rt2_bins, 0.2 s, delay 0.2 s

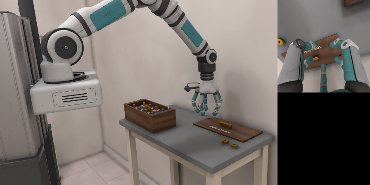R 655 175 83, -1 0 -100, 80 60 0, 68, tips 0 -42 147, 40 -13 147, 25 34 147, -25 34 146, -40 -13 146. Base. Camera 136 -840 463, 19 95 -24, 97 -21 -8

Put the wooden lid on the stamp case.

0 145 114 117 128 128 113 145 128 128 128 128 128 128 128 128 128 128 128 128 128 128 128 128 128 128
